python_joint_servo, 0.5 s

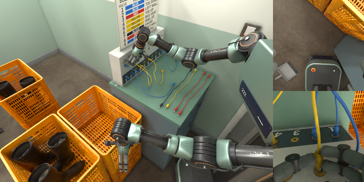R joints 39 35 75 27 -99 -64, 617 -505 172, 28 -9 -96, 58 81 10, 7, tips 0 -12 130, 12 11 131, -12 12 131. L joints 43 -17 55 -13 -100 100, 615 83 55, 0 0 -100, 0 -100 0, 126, tips 0 75 145, 12 -74 147, -12 -74 147. Torso joints 779. Base. Camera 528 388 823, 6 -69 -72, -100 -7 -2
right.servo_j([0.677, 0.607, 1.314, 0.477, -1.728, -1.113])
right.gripper.move(0.007)
right.move_thumb(0.000, -0.012, 0.130)
right.move_index(0.012, 0.011, 0.131)
right.move_middle(-0.012, 0.012, 0.131)
left.servo_j([0.756, -0.298, 0.968, -0.219, -1.741, 1.742])
left.gripper.move(0.126)
left.move_thumb(0.000, 0.075, 0.145)
left.move_index(0.012, -0.074, 0.147)
left.move_middle(-0.012, -0.074, 0.147)
torso.move(0.779)
base.move(0.000, 0.000, 0.000)

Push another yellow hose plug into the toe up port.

right.servo_j([0.745, 0.585, 1.200, 0.438, -1.689, -1.165])
right.gripper.move(0.000)
right.move_thumb(0.000, 0.005, 0.118)
right.move_index(0.012, -0.003, 0.121)
right.move_middle(-0.012, -0.005, 0.120)
left.servo_j([0.764, -0.298, 0.951, -0.218, -1.734, 1.746])
